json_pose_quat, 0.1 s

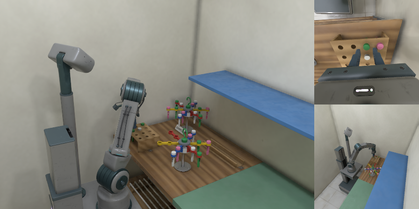R 323 395 118, 11 1 -99, -9 100 0, 35. Base. Camera -286 -1035 934, 43 81 -40, 89 -46 3
{"arm": {"position": [0.323, 0.395, 0.118], "rotation": [0.057, -0.047, 0.997, 0.004], "gripper": 0.035}, "base": [0.000, 0.000, 0.000]}

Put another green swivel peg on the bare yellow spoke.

{"arm": {"position": [0.324, 0.395, 0.114]}}
